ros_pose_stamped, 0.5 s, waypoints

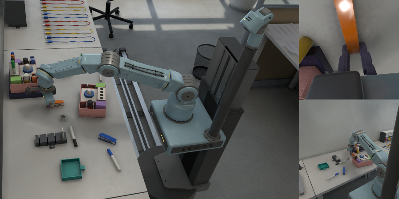R 719 -198 28, 0 0 -100, -14 99 0, 19. Base. Camera 774 1123 1313, -32 -67 -67, -94 28 16
pose: {position: {x: 0.7192, y: -0.1981, z: 0.0285}, orientation: {x: -0.072, y: 0.997, z: -0.002, w: 0.000}}
gripper: {position: 0.0189}
base: {forward: 0.0000, left: 0.0000, turn_left: 0.000}

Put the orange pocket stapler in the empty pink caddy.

pose: {position: {x: 0.6849, y: -0.2123, z: 0.0985}, orientation: {x: -0.214, y: 0.957, z: 0.180, w: 0.082}}
gripper: {position: 0.0000}
base: {forward: 0.0000, left: -0.0001, turn_left: 0.000}
